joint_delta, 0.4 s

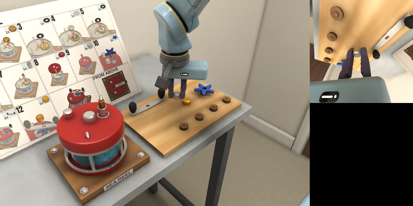R joints -32 37 -24 108 11 46 29, 536 120 67, 0 0 -100, 73 68 0, 18. Torso joints 474. Camera 137 515 449, 62 -52 -59, -65 -76 -1

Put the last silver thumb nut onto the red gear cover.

R530449622513373500213482
